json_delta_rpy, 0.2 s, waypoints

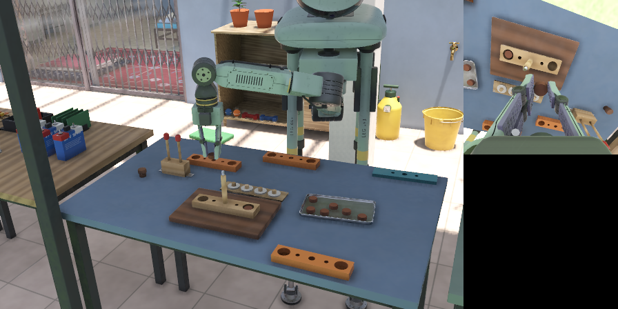R 656 -324 212, -1 1 -100, 3 -100 -1, 24. Base. Camera 1984 62 826, -88 -22 -42, -21 98 -6

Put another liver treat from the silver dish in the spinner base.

{"arm": {"position": {"x": 6.0, "y": -30.0, "z": -44.3}, "rotation": {"roll": -0.3, "pitch": -0.3, "yaw": -0.2}, "grip": 0.18}, "base": {"forward": -0.1, "left": -0.1, "turn_left": 0.0}}
